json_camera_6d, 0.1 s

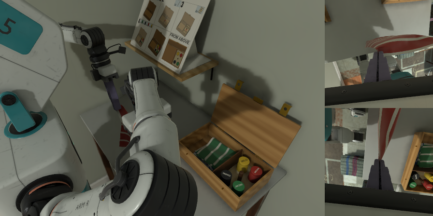R -33 132 673, 5 76 65, 81 -41 42, 2. L -174 -7 824, 21 87 44, 55 27 -79, 2. Base. Camera 818, -5 -76 -64
{"right": {"position": [-0.033, 0.132, 0.673], "rotation": [-0.582, -0.505, 0.637, 0.812, -0.408, 0.418], "gripper": 0.002}, "left": {"position": [-0.174, -0.007, 0.824], "rotation": [0.810, -0.410, 0.420, 0.546, 0.265, -0.795], "gripper": 0.002}, "base": [0.000, 0.000, 0.000]}

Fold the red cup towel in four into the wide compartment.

{"right": {"position": [-0.033, 0.133, 0.673], "rotation": [-0.583, -0.505, 0.637, 0.811, -0.408, 0.419], "gripper": 0.000}, "left": {"position": [-0.175, -0.006, 0.824], "rotation": [0.810, -0.410, 0.418, 0.545, 0.266, -0.795], "gripper": 0.000}, "base": [0.000, 0.000, 0.000]}
